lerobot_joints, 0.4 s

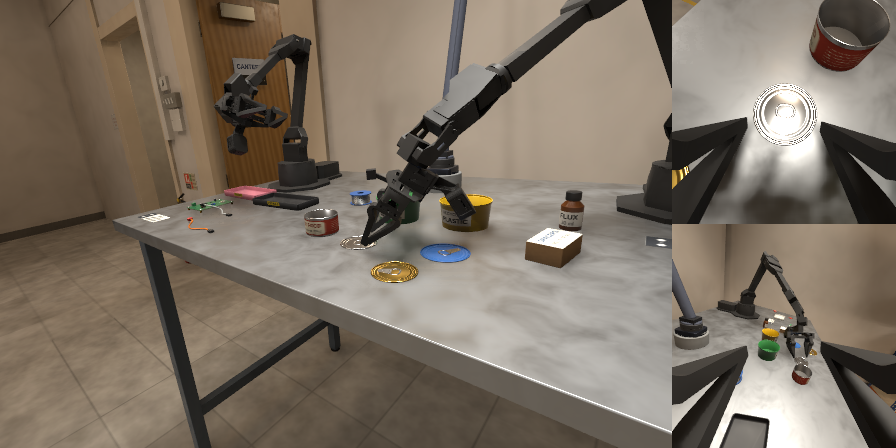R joints -10 -15 141 81 92 35, 288 -305 1082, 5 99 -11, 95 -1 31, 66. L joints 45 32 91 26 28 137, 427 39 868, 21 -51 -83, -93 -38 0, 66. Camera 894 335 1060, -75 -59 -30, -60 80 -8
{"right_j1.pos": -9.6, "right_j2.pos": -15.0, "right_j3.pos": 141.4, "right_j4.pos": 80.7, "right_j5.pos": 91.6, "right_j6.pos": 34.6, "right_grip.pos": 100, "left_j1.pos": 45.3, "left_j2.pos": 31.7, "left_j3.pos": 91.4, "left_j4.pos": 26.3, "left_j5.pos": 27.8, "left_j6.pos": 137.3, "left_grip.pos": 100}

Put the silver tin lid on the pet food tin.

{"right_j1.pos": -9.6, "right_j2.pos": -15.0, "right_j3.pos": 141.4, "right_j4.pos": 80.7, "right_j5.pos": 91.6, "right_j6.pos": 34.6, "right_grip.pos": 100, "left_j1.pos": 45.4, "left_j2.pos": 32.2, "left_j3.pos": 91.0, "left_j4.pos": 26.3, "left_j5.pos": 27.7, "left_j6.pos": 137.4, "left_grip.pos": 100}
